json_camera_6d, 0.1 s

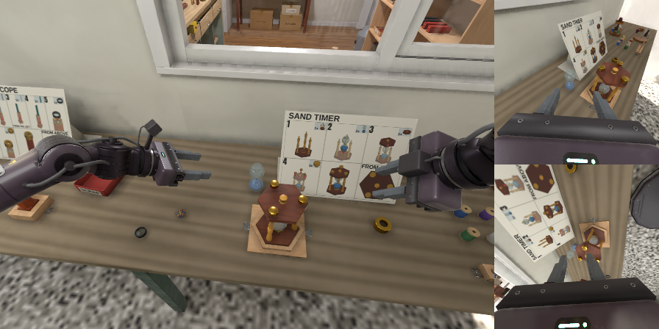R 260 34 438, -24 25 94, -28 91 -31, 38. L -122 3 600, 75 7 66, 47 65 -60, 64. Base. Head 6 47. Camera 1519, 0 -68 -73
{"right": {"position": [0.260, 0.034, 0.438], "rotation": [0.930, 0.336, 0.148, -0.279, 0.909, -0.308], "gripper": 0.038}, "left": {"position": [-0.122, 0.003, 0.600], "rotation": [0.466, -0.757, -0.458, 0.468, 0.650, -0.599], "gripper": 0.064}, "base": [0.000, 0.000, 0.000], "head": [0.104, 0.819]}

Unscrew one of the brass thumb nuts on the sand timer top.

{"right": {"position": [0.236, 0.040, 0.467], "rotation": [0.819, 0.572, -0.046, -0.542, 0.743, -0.392], "gripper": 0.038}, "left": {"position": [-0.124, 0.006, 0.604], "rotation": [0.464, -0.767, -0.443, 0.483, 0.638, -0.599], "gripper": 0.064}, "base": [0.000, 0.000, 0.000], "head": [0.104, 0.818]}
